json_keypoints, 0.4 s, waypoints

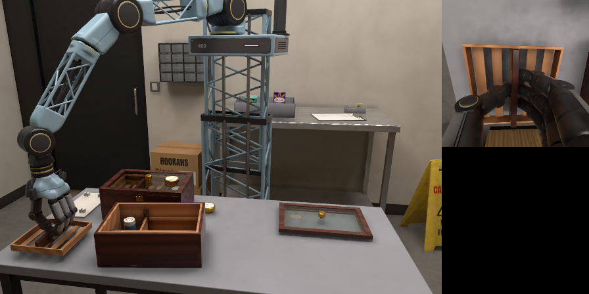R 798 -290 853, -1 6 -100, -19 98 6, 7, tips 0 -18 176, 30 12 178, 0 12 178, -30 13 178. Base. Camera 1521 530 1394, -90 -34 -28, -35 94 0
{"arm": {"points": [799.2, -297.1, 973.2, 800.8, -303.0, 852.6, 795.7, -276.9, 854.2], "thumb": [0.0, -17.6, 175.6], "index": [30.3, 11.8, 177.8], "middle": [0.0, 12.3, 177.9], "ring": [-30.3, 13.1, 177.8]}, "base": [0.0, 0.0, 0.000]}

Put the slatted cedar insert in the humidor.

{"arm": {"points": [796.1, -284.8, 1054.5, 796.9, -287.4, 934.1, 793.0, -267.8, 935.4], "thumb": [0.0, -2.1, 168.9], "index": [30.3, 3.5, 174.7], "middle": [0.0, 3.8, 174.8], "ring": [-30.3, 6.9, 175.4]}}
